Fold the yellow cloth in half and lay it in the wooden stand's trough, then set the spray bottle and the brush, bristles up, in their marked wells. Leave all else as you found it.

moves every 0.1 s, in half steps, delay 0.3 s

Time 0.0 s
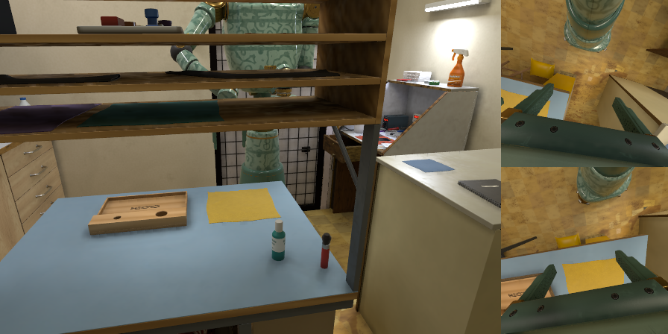C521 R477599562500600500597500522110e428504597 L536583601499600500597501523110e569533666

hold
R507494501500496500500 L507496498500504500500
R520484500500488500500 L516488492500512500500
R534474502500480500500 L530480485500522500500
R546464500500472500500 L543476481500530500500
R551460500500468500500 L547472479500534500500
R553458501500466500500 L549470477500534500500
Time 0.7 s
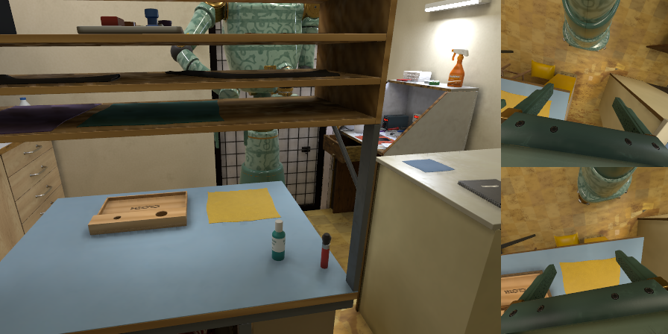C521 R481596562500600500595500530110e429503595 L539581599499600500599501513110e571533665

R553458501500466500500 L549470477500536500500
R553458501500466500500 L546470478501536498500
R554458502502466501500 L547470476501534498500
R556458501500466500500 L549470477500534500500
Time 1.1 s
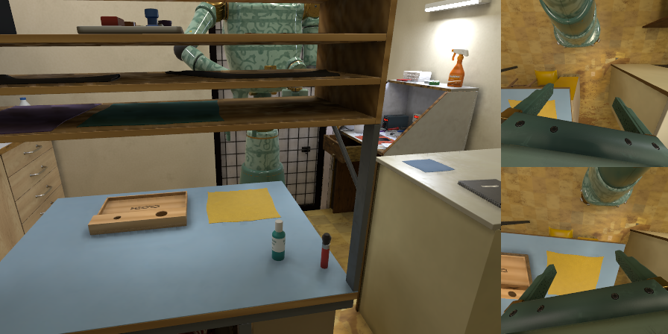C521 R492587562500600499585500553110e434501591 L550574595499600499599501487110e578532661

R554460499500468500500 L549470477500536500500
R553458501500468500493 L547470479500536500493
R553458501500466500500 L547470479500534500500
R553458501500466500488 L549470477500534500483
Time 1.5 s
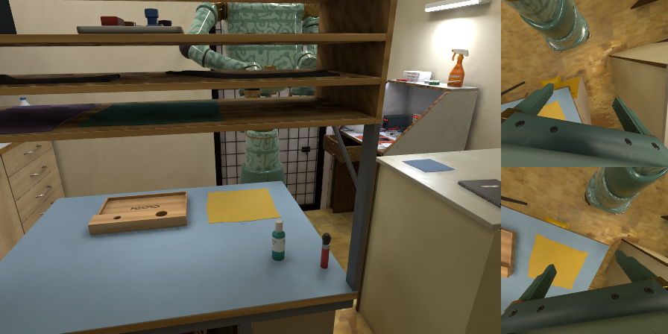C521 R504578562500600500568500573110e441498587 L560568589500600500592500460110e585530656

R554458499500466500500 L549470477500534500500e542480472
R554458499500468500489 L549470477501534498489e559472470
R554458502500468500500 L549470477500536500500e570464469
R554458502500466500488 L549470477500536500488e568462472
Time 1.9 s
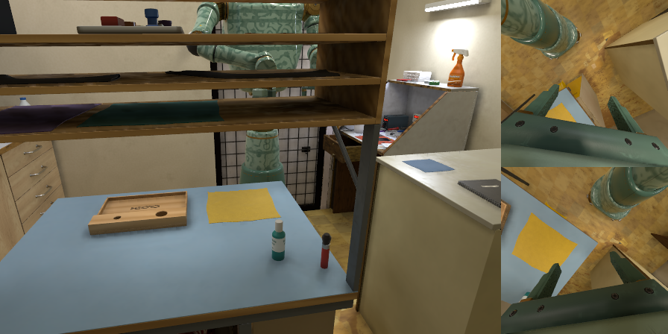C521 R515569562500600499550501587091e447496584 L570562585499600500580500440091e591528653

R553458501500466500500 L547468479500534500500e551466477
R553458501500466500488 L547468479500534500488e547464479
R553458501500466500500 L547470479500534500500e543464481
R554458502500468500489 L547470479500534500489e531472484
